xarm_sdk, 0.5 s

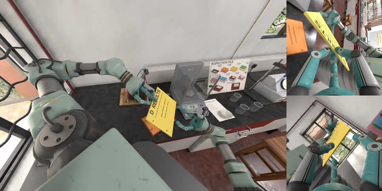R 444 103 1103, -37 80 47, -19 43 -88, 69, tips 0 -8 147, 51 31 146, -52 30 147. L 343 234 1182, 24 -81 -53, 22 -49 84, 0, tips 0 11 146, 5 -4 146, -5 -4 145. Base. Head 43 45. Camera 85 58 1529, 51 48 -71, 68 -73 0
right.set_servo_cartesian([444.3, 102.8, 1103.0, -62.2, -0.4, 24.6])
right.set_gripper_position(411)
right.move_thumb(0.0, -7.9, 146.7)
right.move_index(50.8, 31.3, 146.0)
right.move_middle(-51.6, 29.8, 146.7)
left.set_servo_cartesian([342.8, 234.2, 1182.4, 122.4, 3.7, 18.5])
left.set_gripper_position(0)
left.move_thumb(0.0, 10.7, 146.3)
left.move_index(5.1, -4.3, 145.9)
left.move_middle(-4.9, -4.4, 145.4)
base.move(0.0, 0.0, 0.0)
head.move(43.0, 45.1)

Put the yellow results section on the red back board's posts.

right.set_servo_cartesian([422.3, 149.0, 1129.6, -62.0, -1.2, 24.6])
right.move_thumb(0.0, -8.1, 147.1)
right.move_index(50.5, 31.1, 146.0)
right.move_middle(-51.6, 29.8, 146.8)
left.set_servo_cartesian([342.7, 234.4, 1182.7, 122.3, 3.8, 18.5])
left.set_gripper_position(156)
left.move_thumb(0.0, -13.5, 130.5)
left.move_index(-21.2, 12.7, 121.2)
left.move_middle(22.0, 12.6, 121.5)
base.move(0.0, 0.1, 0.0)
